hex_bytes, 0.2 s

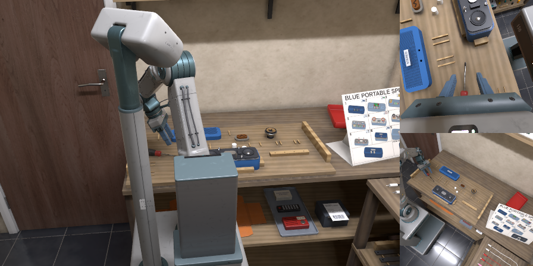R -143 702 1198, 41 91 -4, -10 0 -99, 48. Base. Camera 820, -1 49 87, 100 2 0

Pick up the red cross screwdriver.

5CA7B87517D08EB86690C800800800
